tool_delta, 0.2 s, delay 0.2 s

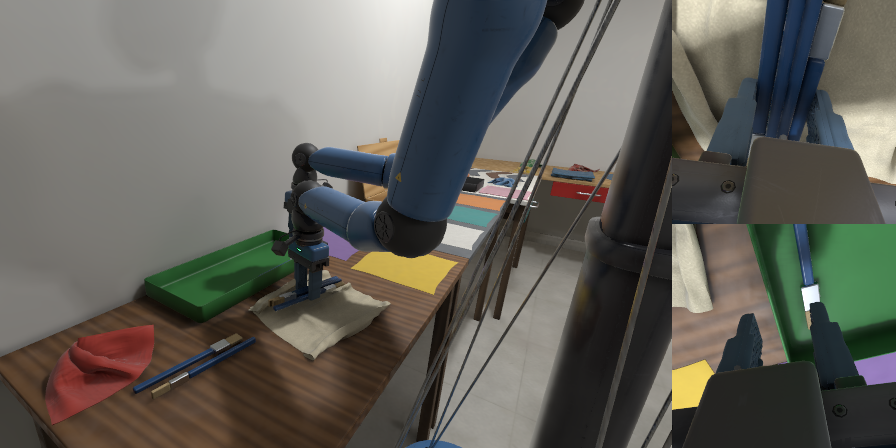R -88 354 938, -7 100 5, -82 -9 57, 40. L -49 415 738, 0 100 0, 65 0 -76, 42. Base. Camera 456, 1 32 95, 100 -4 0

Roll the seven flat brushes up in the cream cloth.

R500491499501500500500 L490506498500500498497 B500500500
